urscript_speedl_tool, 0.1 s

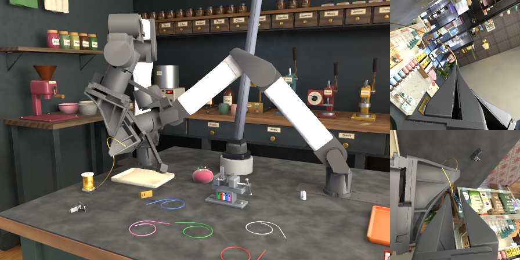R -195 152 815, -42 90 -10, 5 -9 -99, 16. L -197 204 809, -61 13 -78, 54 -65 -53, 0. Camera 1179, 0 18 98, 100 0 0

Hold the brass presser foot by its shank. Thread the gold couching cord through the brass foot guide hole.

speedl(in_tool([0.010, -0.002, 0.022, 0.00, 0.00, 0.00]), a=5) # right
rq_move(201) # right
speedl(in_tool([0.000, 0.000, 0.000, 0.00, 0.00, 0.00]), a=5) # left
rq_move(255) # left
